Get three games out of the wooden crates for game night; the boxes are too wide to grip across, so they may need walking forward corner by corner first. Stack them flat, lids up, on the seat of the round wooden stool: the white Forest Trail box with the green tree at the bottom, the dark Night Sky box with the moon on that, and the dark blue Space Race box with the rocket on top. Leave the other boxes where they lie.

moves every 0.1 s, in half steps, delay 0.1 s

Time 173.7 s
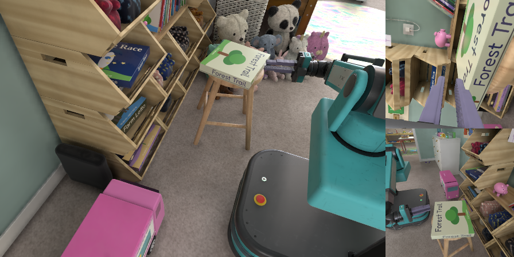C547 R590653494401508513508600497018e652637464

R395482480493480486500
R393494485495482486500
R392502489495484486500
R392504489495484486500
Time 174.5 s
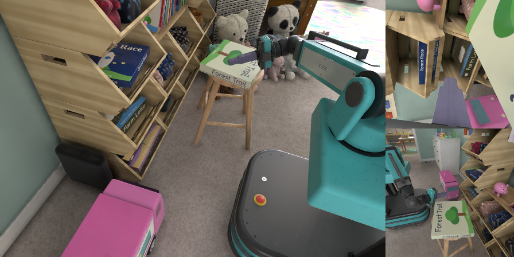C547 R545650486406530485532595494000e613621473

R395516474497492490500
R398522468499494490500
R402530464498498492500
R404538458498500494500
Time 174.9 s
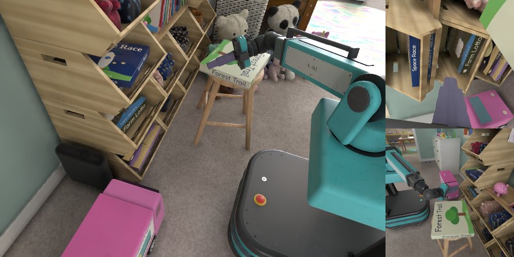C547 R523653480410538479540591494000e592620472

R412548457500502498500
R419556455500504500500
R427566455500506502500
R430572458500506504500
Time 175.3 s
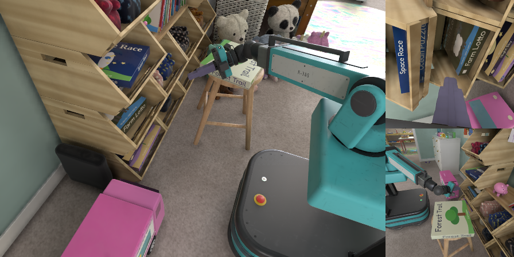C547 R503663471411540479542590493000e575626464

R436578460500506504500
R440582462500504506500
R444586467500502508500
R450586473500502508500
